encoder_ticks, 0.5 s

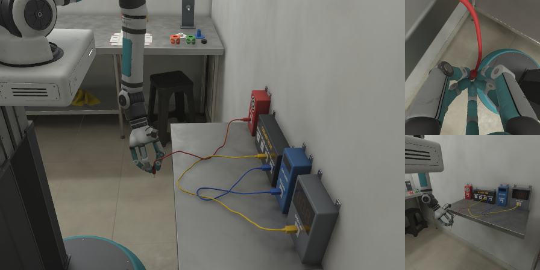R joints -55 76 112 -77 31 -25, 320 151 722, 28 -49 -83, -87 23 -43, 11, tips 0 -19 145, 17 0 144, 6 8 141, -7 9 142, -10 -4 141. Torso joints 825. Camera 398 -819 1511, 8 83 -55, 100 -6 4
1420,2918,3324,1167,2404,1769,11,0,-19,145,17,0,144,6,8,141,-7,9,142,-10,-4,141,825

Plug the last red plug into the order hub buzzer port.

1498,2785,3399,1327,2315,1744,0,0,-14,142,9,-3,140,5,6,141,-6,8,140,-9,-3,140,825
